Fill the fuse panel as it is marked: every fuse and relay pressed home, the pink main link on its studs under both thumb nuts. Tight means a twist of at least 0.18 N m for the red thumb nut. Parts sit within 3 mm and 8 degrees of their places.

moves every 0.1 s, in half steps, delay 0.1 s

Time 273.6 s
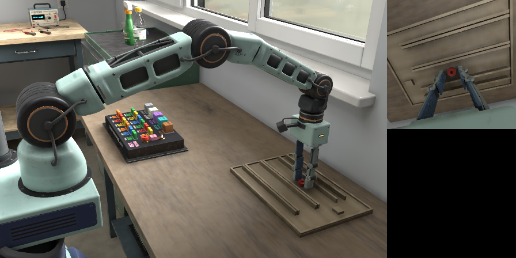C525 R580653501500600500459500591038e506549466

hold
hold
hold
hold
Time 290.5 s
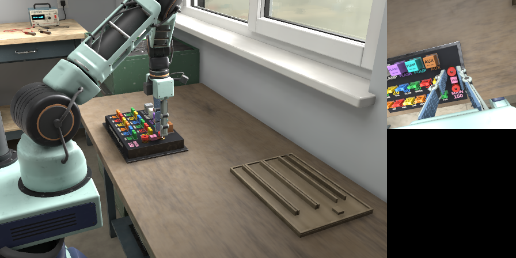C525 R472641560499600501554501416031e481526485

R500500500500420500500e527524494
R497500501500440500500
R500500500500462500491
hold
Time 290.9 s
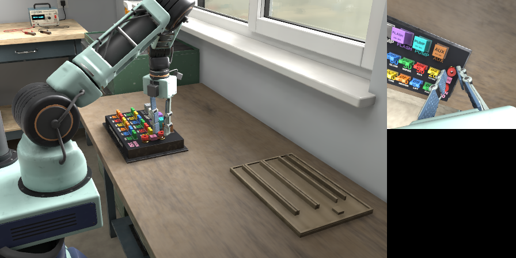C525 R472641561499600501590502457030e487531483

R500500500500504500500
R497500501500530500500
R497500501500554500500
R497500501500580500495
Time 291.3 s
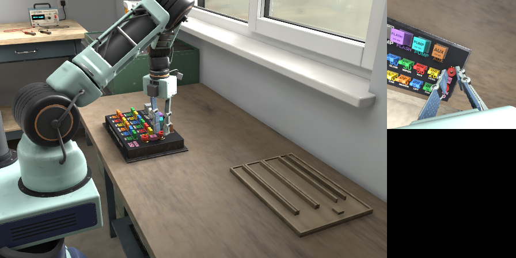C525 R472641560499600501580501440025e485529483

R498500499500596500500
R498500499500602500500
R498500499500604500500
R498500499500604500500
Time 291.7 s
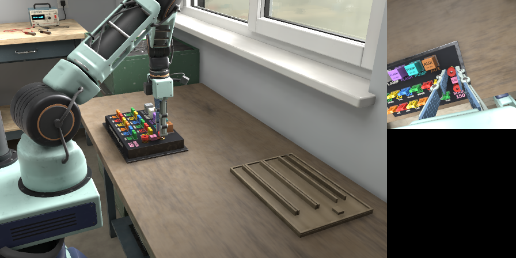C525 R472641560499600501519501402025e479524486

R498500499500604500500
R500500500500604500500
R500500500500604500500
R500500500500604500500
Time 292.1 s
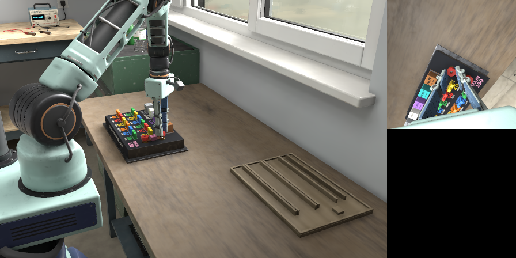C525 R472641560499600500445500417025e472521488

R500500500500604500500
R500500500500604500500
R500500500500604500500
R500500500500604500500
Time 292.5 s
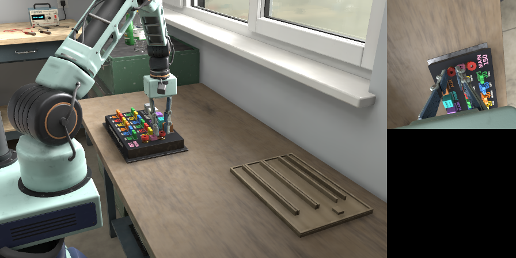C525 R472641560499600501402499480025e465518490

R500500500500604500500
R500500500500604500500
R500500500500604500500
R500500500500604500500
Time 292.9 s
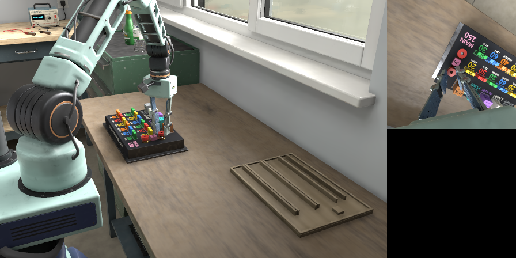C525 R472641560499600501411498546025e460517492

R500500500498604499500
R500500500498604499500
R500500500500604500500
R500500500501604498500
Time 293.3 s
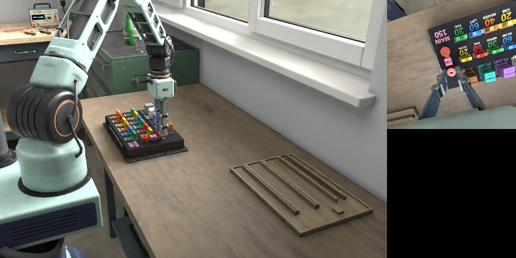C525 R472641561498600500469499595025e453516495

R500500500498604499500
R500500500500604500500
R500500500500602500500e475502509
R500500500498604499500
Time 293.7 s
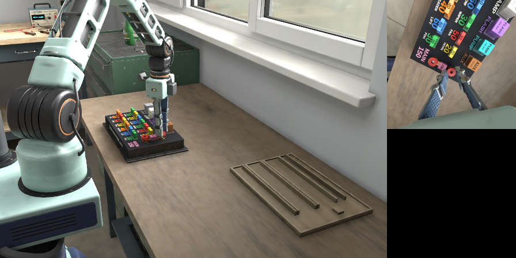C525 R472642561498600501553500585025e445516498

R500500500498604499500
R500500500498604499500
R500500500500600500500
R500500500500580500500
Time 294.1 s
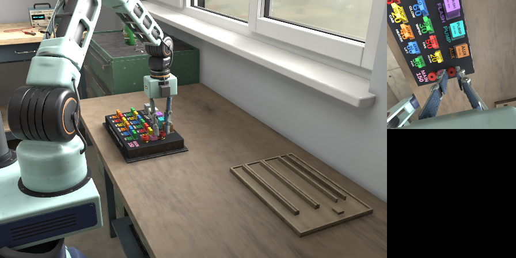C525 R472642561498600501597501524025e438517500

R500500500498558499500
R500500500498532499500
hold
hold
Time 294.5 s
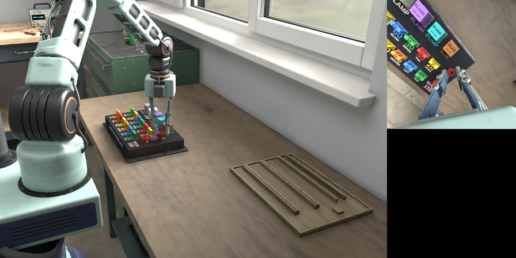C525 R472642561499600500600501497025e436518501

R500498500500496500510
R500498500500490500506
R500498500500468500500
R500498500500444500500
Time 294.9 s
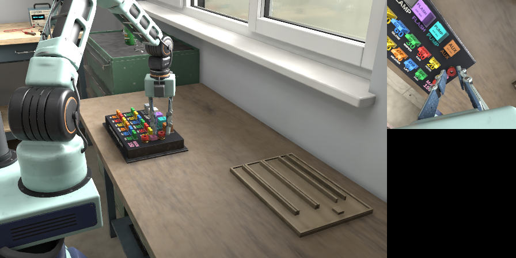C525 R472642561499600500600501508031e437518501

R500500500500420500500
R500500500500402500500
R501500498502394501500
R500500500502392501500
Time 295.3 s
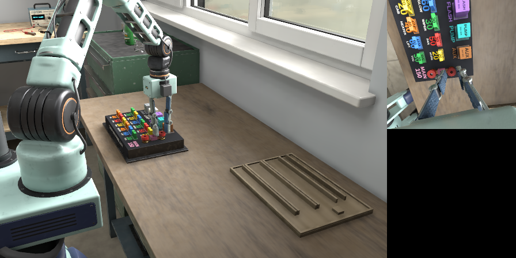C525 R472641561499600500579501562031e440517499

R500500500500392500500
R500500500500394500500
R500500500500394500500
R500500500500394500500
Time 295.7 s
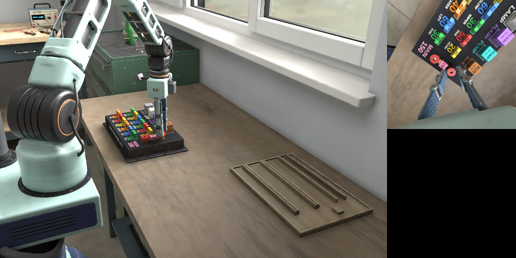C525 R472641560499600501500499600031e449516496

R500500500500394500500
R500500500500394500500
R500500500499394502500
R500500500499394502500
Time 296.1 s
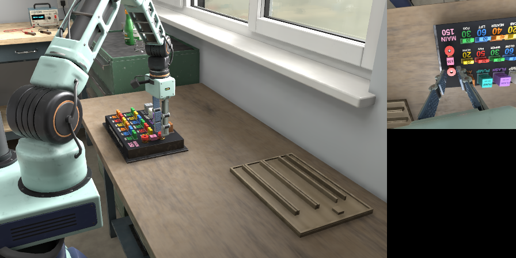C525 R472641561499600501428499569031e456516493

R500500500500394500500
R500500500500392500500
R500500500500394500500
R500500500500392500500
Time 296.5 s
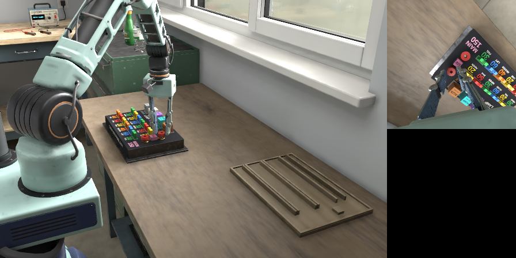C525 R472641561499600501400499507031e462517491

R498502499500392500500e540512487
R500502500500394500500
R502500501500394500500
R500500500500394500500
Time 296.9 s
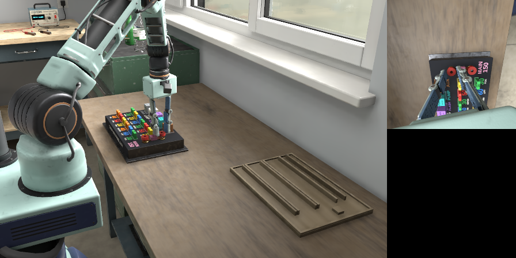C525 R472641560499600501426500432031e470520489

R500500500500394500500
R500500500500392500500
R500500500500392500500
R498500499500394500500
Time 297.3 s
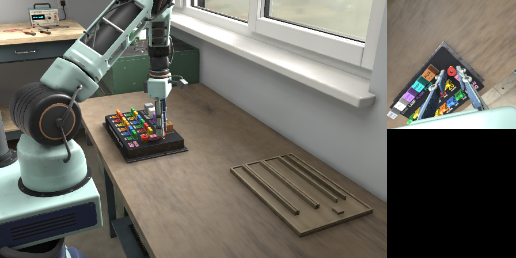C525 R472641561499600501498501400031e476523486

R498502499500408500500
R500502500500420500500
R500500500500440500500
R500500500500462500491
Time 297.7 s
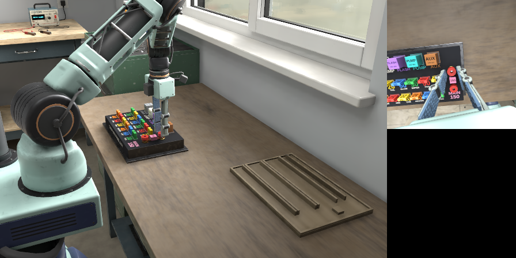C525 R472641561499600501563501422031e483527484

R500500500
R500500500500504500500
R499500502500530500500
R499500502500556500500
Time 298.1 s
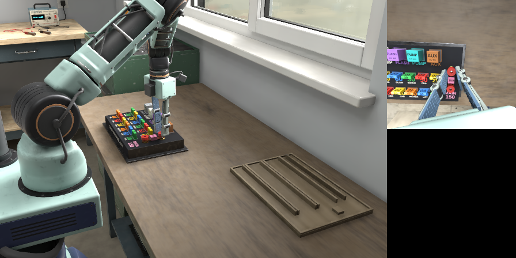C525 R472641560499600501565501424025e483527484

R499500502500580500495
R500500500500596500500
R500500500500602500500
R500500500500602500500
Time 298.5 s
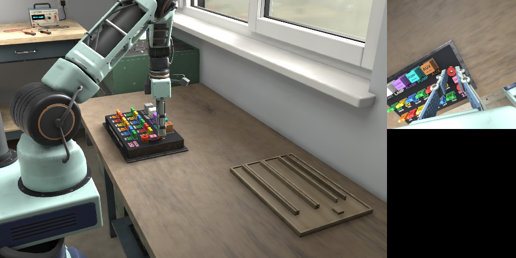C525 R472641560499600501499501400025e477523486

R500500500500602500500e475486509
R500500500500606500500
R500500500500604500500
R500500500498604499500
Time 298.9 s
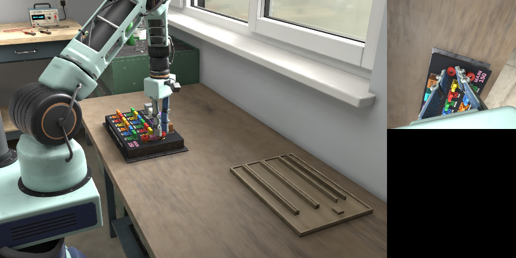C525 R472641561498600501429500429025e471520488

R500500500498604499500
R500500500500604500500
R500500500500604500500
R500500500500604500500
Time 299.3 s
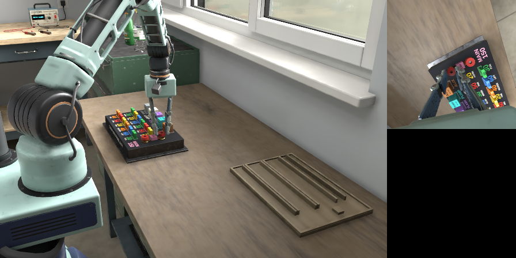C525 R472641561499600501400499500025e464518491

R500500500498602499500
R498500499498602499500
R498500499500604500500
R498500499501604498500
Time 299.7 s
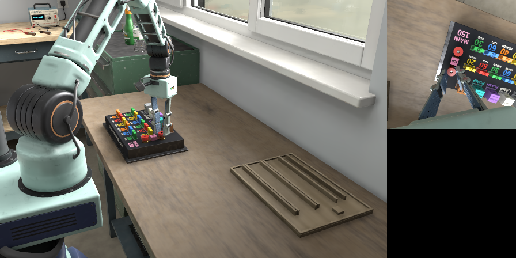C525 R472641561498600500429499570025e457516493

R498500499500602500500
R498500499500604500500
R498500499498604499500
R498500499498604499500
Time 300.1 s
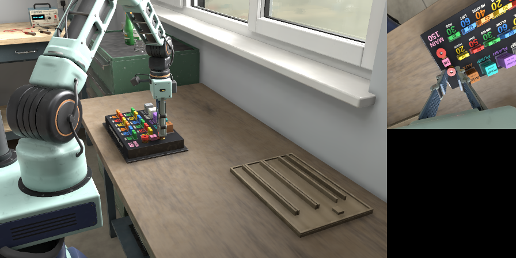C525 R472642561499600501497499600025e450516496

R498500499500604500500
R498500499500604500500
R498500499500604500500
R498500499500602500500
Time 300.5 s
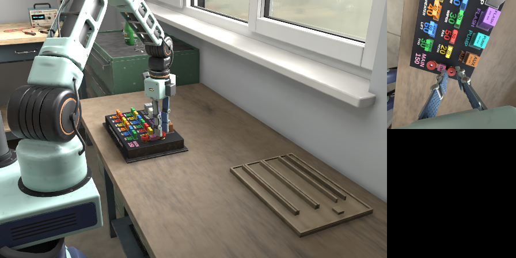C525 R472642560499600501561500579025e445516498

R500500500498604499500
R499500502498600499500
R499500502500582500500
R499500502500558500500
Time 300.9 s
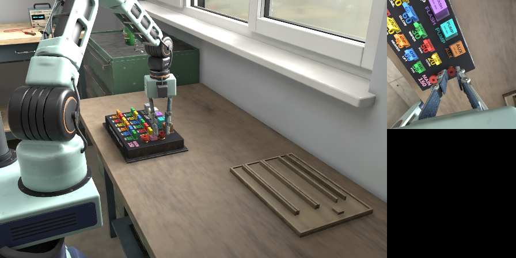C525 R472642560499600500599501517025e438518501

R500498500500530500500
hold
hold
hold
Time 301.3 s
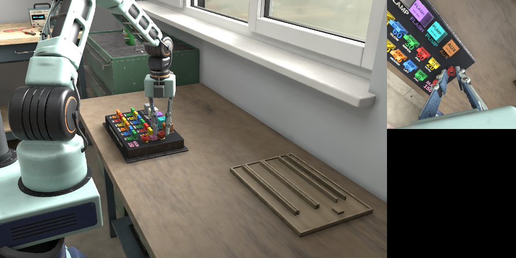C525 R472642560499600500600501498025e435518501

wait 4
R500496500500498500510
R500496500500490500506
R500498500500468500500
R500500500500444500500
